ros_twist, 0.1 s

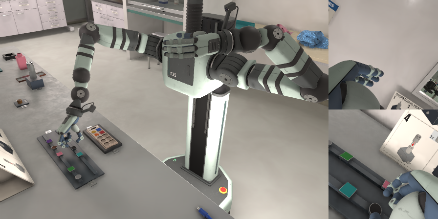R 591 -145 31, 2 35 -94, 100 -8 -1, 19, tips 14 18 91, 14 62 91, 5 37 62, -8 34 55. L 420 214 479, 37 -93 -4, -93 -37 -2, 81, tips 13 10 103, 18 -89 104, 3 -89 105, -11 -90 102. Base. Camera 926 651 670, -63 -58 -52, -68 73 0

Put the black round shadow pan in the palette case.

right_twist: {linear: {x: 0.004, y: -0.002, z: -0.037}, angular: {x: 0.00, y: 0.00, z: 0.00}}
right_gripper: {position: 0.018}
right_thumb: {thumb_x: 0.002, thumb_y: 0.017, thumb_z: 0.000}
right_index: {index_x: 0.001, index_y: -0.028, index_z: 0.001}
right_middle: {middle_x: 0.000, middle_y: 0.000, middle_z: 0.000}
right_ring: {ring_x: 0.000, ring_y: 0.000, ring_z: 0.000}
left_twist: {linear: {x: 0.000, y: 0.000, z: 0.000}, angular: {x: 0.00, y: 0.00, z: 0.00}}
left_gripper: {position: 0.081}
left_thumb: {thumb_x: 0.000, thumb_y: 0.000, thumb_z: 0.000}
left_index: {index_x: 0.000, index_y: 0.000, index_z: 0.000}
left_middle: {middle_x: 0.000, middle_y: 0.000, middle_z: 0.000}
left_ring: {ring_x: 0.000, ring_y: 0.000, ring_z: 0.000}
cmd_vel: {linear: {x: 0.000, y: 0.000}, angular: {z: 0.00}}
